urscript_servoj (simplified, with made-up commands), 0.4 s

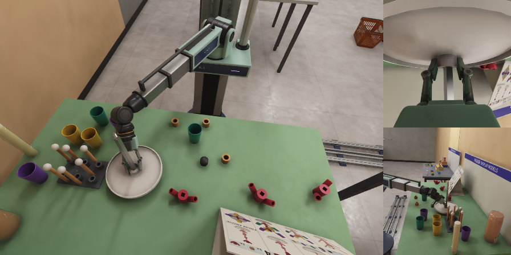R joints 28 88 132 129 37 -61 -59, 832 -284 60, 65 25 -72, -35 94 1, 41. Torso joints 668. Base. Camera 1118 -15 815, -57 -6 -82, -13 99 2
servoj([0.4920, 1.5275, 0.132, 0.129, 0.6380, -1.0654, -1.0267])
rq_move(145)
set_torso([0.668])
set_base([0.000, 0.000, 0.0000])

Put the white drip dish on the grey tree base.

servoj([0.4919, 1.5146, 0.132, 0.129, 0.6409, -1.0560, -1.0350])
rq_move(171)
set_base([0.000, 0.000, 0.0001])
